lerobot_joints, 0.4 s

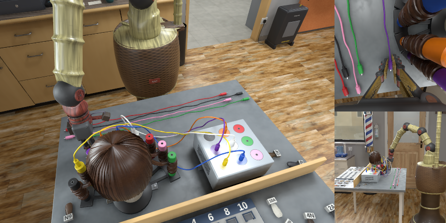R joints 30 34 31 84 6 25 51, 588 -308 22, 13 -2 -99, 99 6 13, 12. Torso joints 231. Base. Camera 1037 -116 674, -66 14 -74, 23 97 -2
{"j1.pos": 30.1, "j2.pos": 33.5, "j3.pos": 30.8, "j4.pos": 83.6, "j5.pos": 6.5, "j6.pos": 25.0, "j7.pos": 50.6, "grip.pos": 9, "t1.pos": 231.4, "forward.pos": 0.0, "left.pos": 0.0, "turn_left.pos": 0.0}

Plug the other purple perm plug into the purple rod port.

{"j1.pos": 33.4, "j2.pos": 32.7, "j3.pos": 26.2, "j4.pos": 81.1, "j5.pos": 14.7, "j6.pos": 41.0, "j7.pos": 49.2, "grip.pos": 0, "t1.pos": 231.5, "forward.pos": 0.0, "left.pos": 0.0, "turn_left.pos": 0.0}
